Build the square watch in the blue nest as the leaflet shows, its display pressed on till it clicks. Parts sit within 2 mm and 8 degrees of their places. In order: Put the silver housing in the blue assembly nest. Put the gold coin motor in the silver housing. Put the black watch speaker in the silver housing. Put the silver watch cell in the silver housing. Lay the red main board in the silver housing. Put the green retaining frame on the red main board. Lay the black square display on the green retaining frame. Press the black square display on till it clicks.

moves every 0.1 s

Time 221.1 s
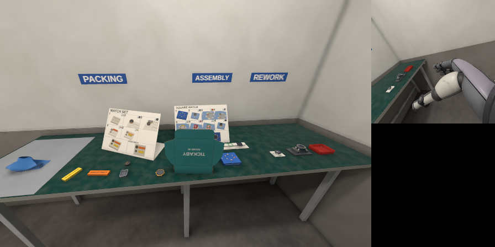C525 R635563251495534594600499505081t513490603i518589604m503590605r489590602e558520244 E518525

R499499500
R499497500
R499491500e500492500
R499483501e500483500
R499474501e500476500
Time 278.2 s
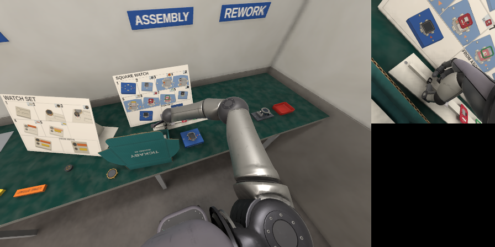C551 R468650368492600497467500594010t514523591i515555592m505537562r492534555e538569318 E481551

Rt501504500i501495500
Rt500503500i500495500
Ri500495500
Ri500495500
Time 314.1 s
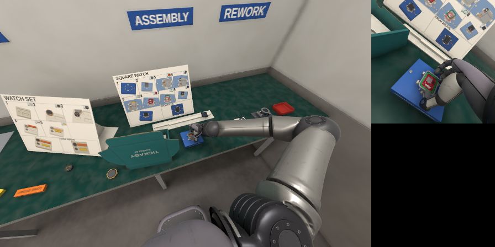C551 R509646346474596491469500595031t512509591i513568592m506537557r492535551e587568298 E481551

Rm500500505r500499504
hold
hold
Rr500500501
R499498500
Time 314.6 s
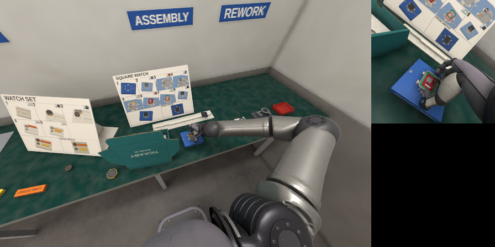C551 R509646346474596491469500595030t513510591i513568592m506537562r492534555e587568298 E481551

R500496500
R500493502501500498500
R501491503501500496500
R501491505502499493500
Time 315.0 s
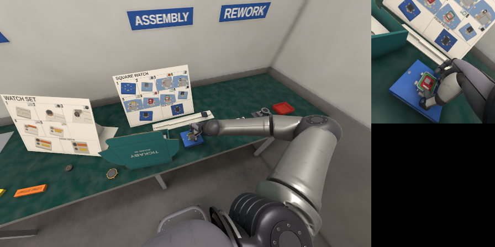C551 R509645346475597492469500595030t513510591i513568592m506537562r492534555e587567298 E481551

R501492506503499491500
R502493508504499489500
R502494508505499487500
R502496508504499487500
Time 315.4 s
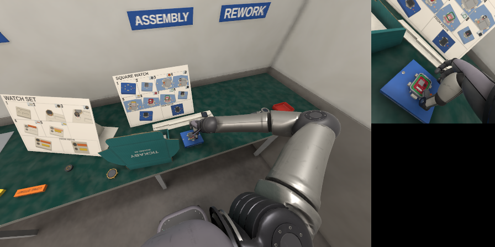C551 R511643349487599495468500595030t513510591i513568592m506537562r492534555e584564300 E481551

R501496508504499489500
R501497506503500491500
R501498505502500494500
R501499503501500496500
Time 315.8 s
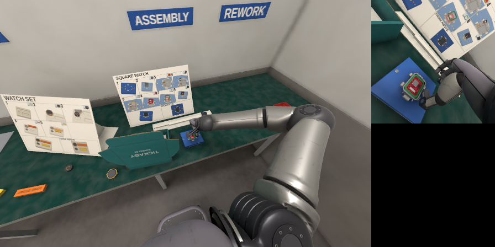C551 R512642352498600499467500595030t513510591i513568592m506537562r492534555e581562302 E481551

hold
hold
R499499500501500499500
hold
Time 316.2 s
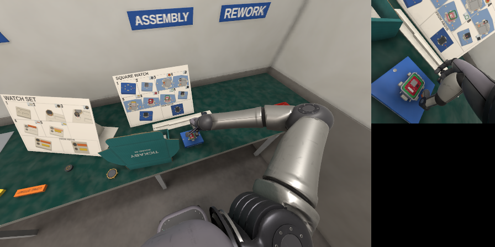C551 R512642352500600500467500594030t513510591i513568592m506537562r492534555e580561303 E481551

hold
hold
R502498504t500498501i500503501
R505496509
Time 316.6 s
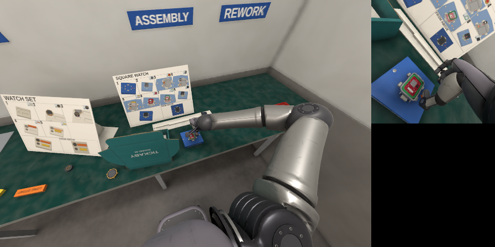C551 R512642353500600500467500594030t513510591i513569592m506537562r492534555e580561303 E481551

R510496520499502501500
R516496530499504501500
R523498542499507502500
R529498551499509503500
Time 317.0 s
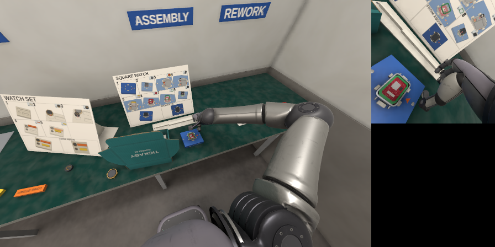C551 R517641362499600499471501596033t513508592i513571593m506537562r492534555e580561303 E481551

R532500557499510504500
R533501559500511504500
R530504555501510504500
R526508547501509503500t500499500
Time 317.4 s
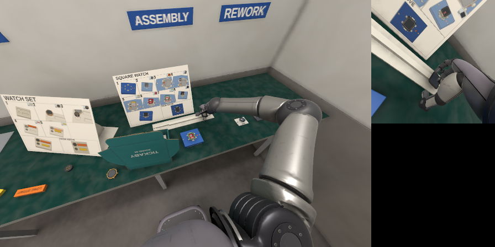C551 R527642381494600498482501598033t513508592i513571593m506537562r492534555e575561306 E481551

R519512534
R512514521
R505512510
R502509504500501500500
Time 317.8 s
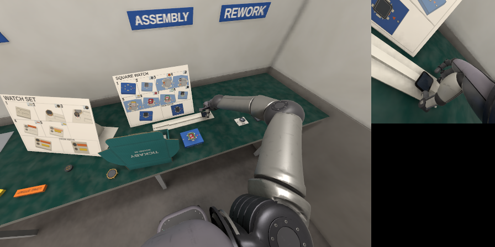C551 R532646390492600498487501599034t513507592i513571593m506537562r492534555e570565310 E481551

hold
hold
hold
hold
R499501498e503505499
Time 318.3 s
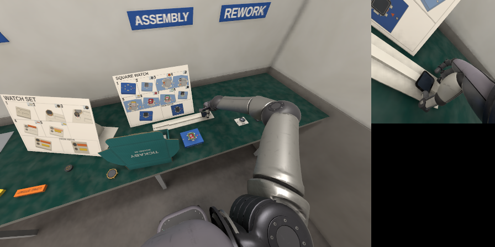C551 R532647391492600498488501599034t513507592i513571593m506537562r492534555e569566310 E481551

R498503497501499500500e503505499
R498506497
R497507497501498500500
R498506498
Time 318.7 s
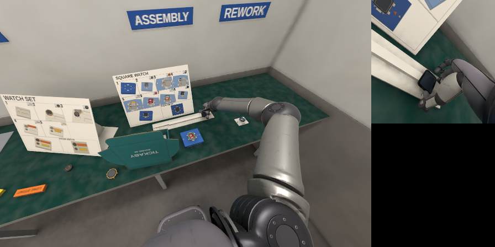C551 R532649390492600499486500599034t513507592i513571593m506537562r492534555e570567310 E481551

hold
R499502499
hold
hold
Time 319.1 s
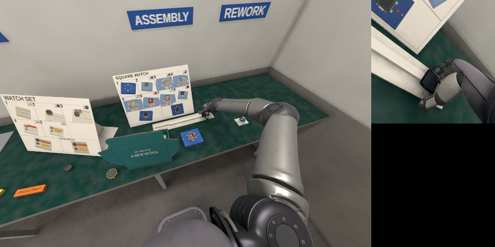C551 R532650390492600499486500599034t513507592i513571593m506537562r492534555e569568311 E481551

hold
Rt500504499i500496499
Rt500506499i500495499
hold
Rt500503499i500497499
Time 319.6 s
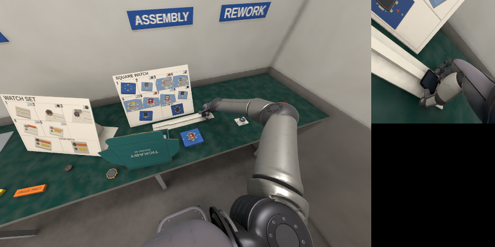C551 R532650390492600499486500599027t513512591i513567592m506537562r492534555e569568311 E481551

Rt500503499i500497499
hold
R500498499t500504499i501496499m500500497r500500498
R500497499
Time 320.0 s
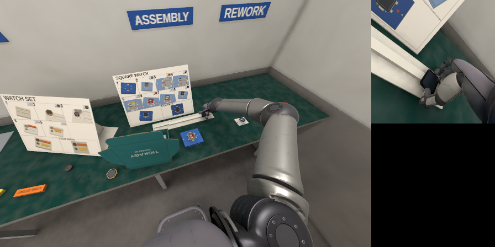C551 R532650390492600499486500599026t513513590i513566591m506537562r492534555e569568311 E481551

R500495499i500496499r500500497
R499492499m500500497
R499489499r500500498
R499489499m500500497r500500498
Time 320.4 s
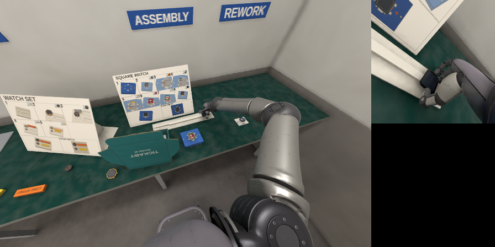C551 R532648390492600499486500599026t513513591i513566591m506537558r492534552e570567310 E481551

R499491499
Rm500500498r500500498
hold
hold
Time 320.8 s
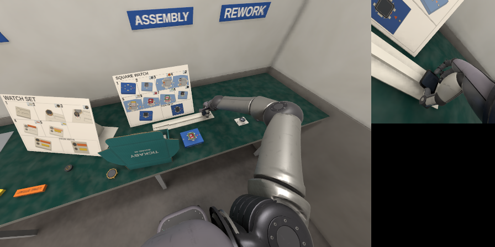C551 R532646390492600499486500599026t513513591i513566591m506537555r492534550e570566310 E481551

Rm500501499r500501499
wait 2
R499493498
R498487495r500501499
R496482485500499501500
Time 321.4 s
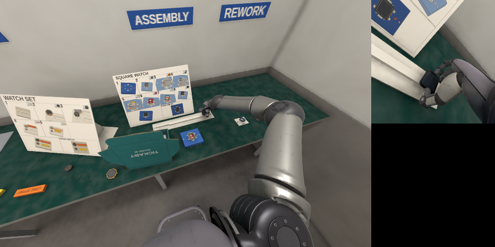C551 R532645390492600499486500599026t513513591i513566591m506538554r492535549e571565309 E481551

R494481473500497501500
R491484458500496502500
R488490445500494502500e535495473
R482495438499493503500e535502472
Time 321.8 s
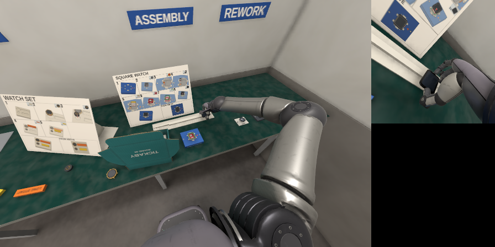C551 R529640378491600499482499598026t513513591i513566591m506538554r492536548e579561303 E481551

R476497436499493503500e530507475
R468498439499493503500
R462499444499493503500
R461502451499493502500
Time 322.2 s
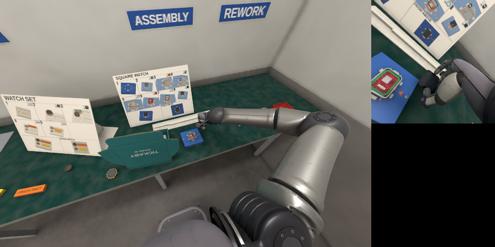C551 R520639358487599497474499597026t513513591i513566591m506538554r492536548e587564297 E481551

R464505459499495502500
R473509470499497501500
R481512480
R489512489
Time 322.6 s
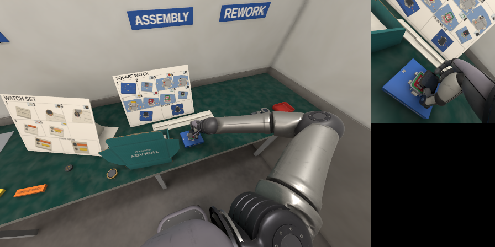C551 R511642347486599496470500595026t513513591i513566591m506538554r492536548e586564299 E481551

R495509495
hold
R499502499500499500500
R499500499
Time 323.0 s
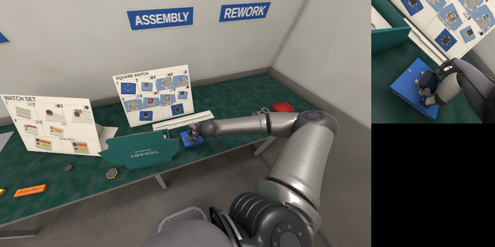C551 R510644345486599496469500595026t513513591i513566591m506538554r492536548e585565300 E481551

hold
hold
R500501500497499510500
R501503501494499518500
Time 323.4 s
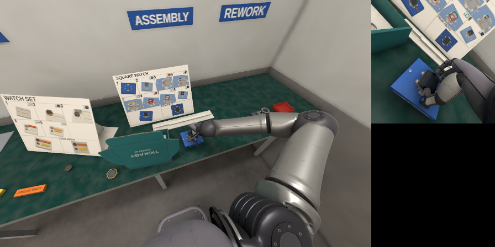C551 R509644345484599495469500595026t513513591i513566591m506538554r492536548e585565299 E481551

R502504501495499517500
R502504501
hold
R499501500
